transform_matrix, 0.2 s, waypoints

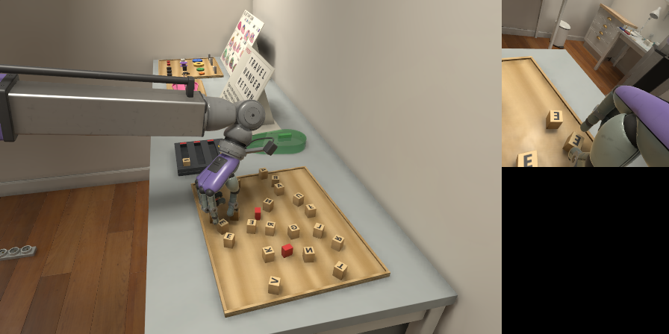R 701 -273 873, 2 -16 -99, -99 -13 1, 11, tips 15 26 121, 15 67 123, 7 36 87, -9 32 78, -19 32 70. Base. Camera 410 -815 1385, 48 70 -53, 83 -56 1
matrix: 0.134 -0.991 0.015 0.701 -0.978 -0.135 -0.159 -0.273 0.159 0.007 -0.987 0.873; gripper: 0.011; thumb: 0.015 0.026 0.121; index: 0.015 0.067 0.123; middle: 0.007 0.036 0.087; ring: -0.009 0.032 0.078; little: -0.019 0.032 0.070
base: 0.000 0.000 0.000

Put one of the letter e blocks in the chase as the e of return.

matrix: 0.111 -0.994 0.019 0.700 -0.981 -0.112 -0.158 -0.274 0.159 -0.001 -0.987 0.858; gripper: 0.006; thumb: 0.015 0.029 0.122; index: 0.015 0.063 0.122; little: -0.018 0.032 0.070
